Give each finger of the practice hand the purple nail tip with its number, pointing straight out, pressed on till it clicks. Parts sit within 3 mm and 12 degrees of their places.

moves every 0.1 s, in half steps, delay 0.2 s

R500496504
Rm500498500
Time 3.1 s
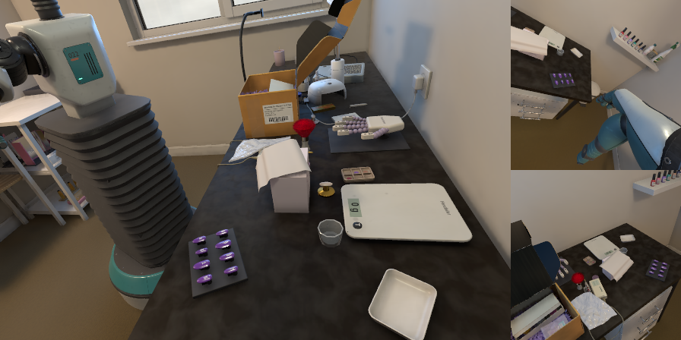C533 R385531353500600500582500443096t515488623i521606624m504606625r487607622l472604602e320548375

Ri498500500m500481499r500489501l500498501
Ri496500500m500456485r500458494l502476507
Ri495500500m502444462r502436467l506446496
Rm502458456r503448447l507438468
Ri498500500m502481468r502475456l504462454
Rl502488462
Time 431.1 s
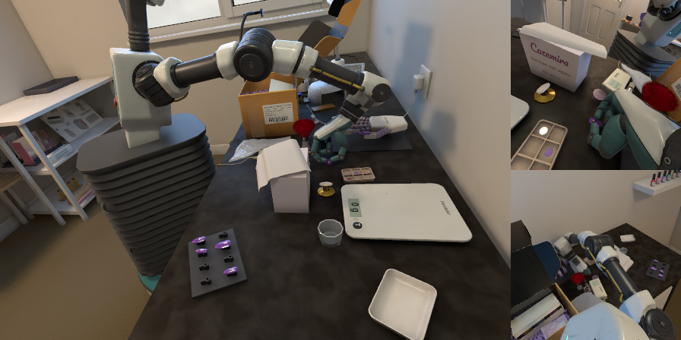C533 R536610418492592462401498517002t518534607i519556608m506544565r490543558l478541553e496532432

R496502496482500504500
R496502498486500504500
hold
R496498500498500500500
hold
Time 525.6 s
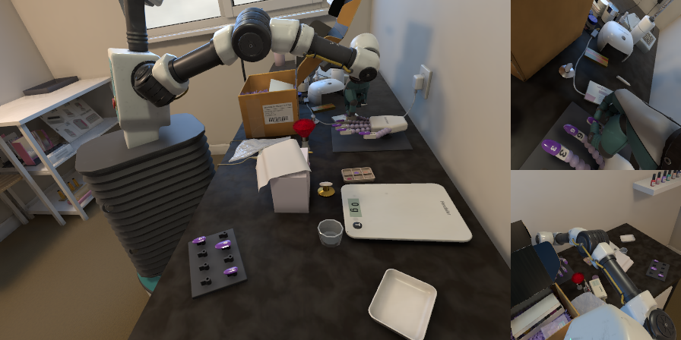C533 R565598467494597476512524596000t518534606i519554607m506544564r490542557l479541552e495521439

hold
hold
hold
R496504504
hold
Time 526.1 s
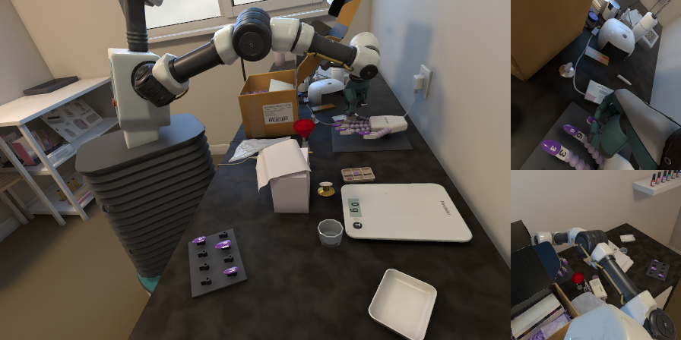C533 R565598467494596474512526596000t518535606i519554607m506544564r490542557l479541552e495521440

R496506504
R494508505
hold
hold
R496508504
hold
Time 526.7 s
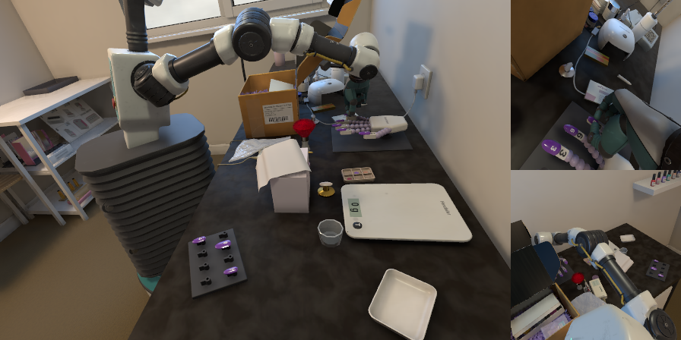C533 R565598467494596474512526596000t518535606i519554607m506544564r490542557l479541552e495521440

hold
hold
hold
R494510503
hold
hold
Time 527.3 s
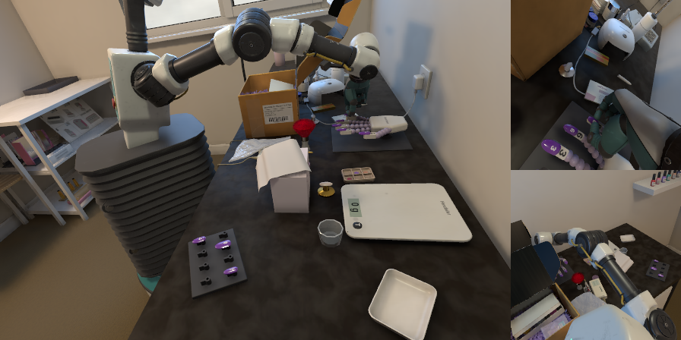C533 R565598467494596474512526596000t518534606i519554607m506544564r490542557l479541552e495521440

hold
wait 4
R496508504
R497508506
hold
hold
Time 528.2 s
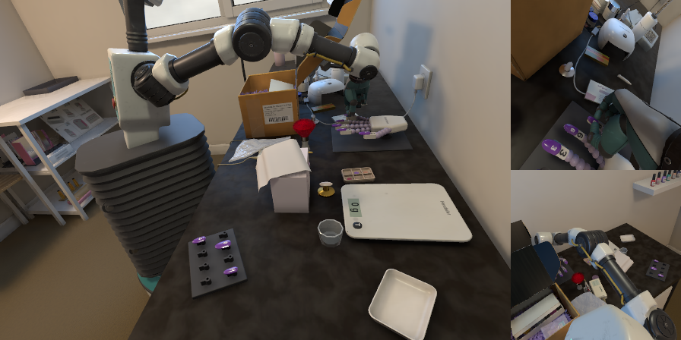C533 R565599467494596474512526596000t518534606i519554607m506544564r490542557l479541552e495521440

R497508508
hold
Rt499504499i500498499
hold
hold
